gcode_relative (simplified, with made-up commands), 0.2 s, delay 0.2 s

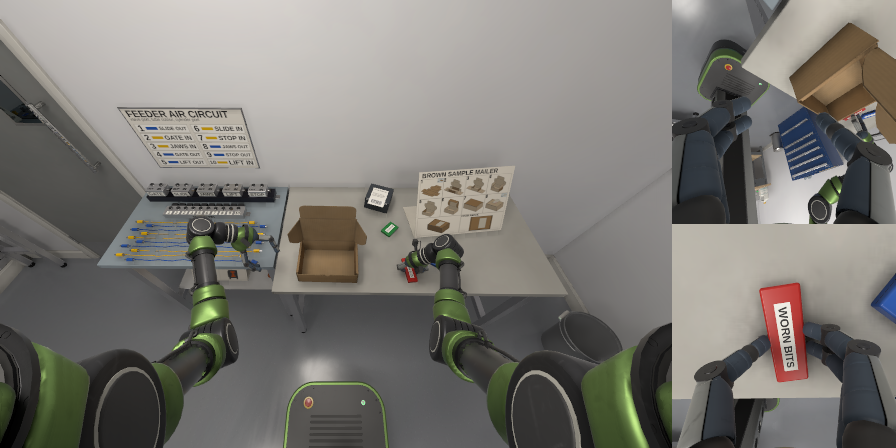R 581 -304 818, 18 0 -98, 6 -100 1, 35, tips 0 -23 144, 12 28 146, -12 31 146. L 553 250 963, -16 -49 -85, 63 -72 30, 72, tips 0 45 146, 12 -44 147, -12 -44 147. Base. Head 0 52. Camera 109 1 1736, 61 0 -79, 0 -100 0

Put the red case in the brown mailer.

T1 G91 G1 X-6.2 Y43.6 Z20.7 A-0.1 B-0.4 C0.0 S20.9
T1 M100 (thumb) 0.0 -2.7 1.3
T1 M100 (index) 0.0 1.5 0.5
T1 M100 (middle) 0.0 2.3 0.1
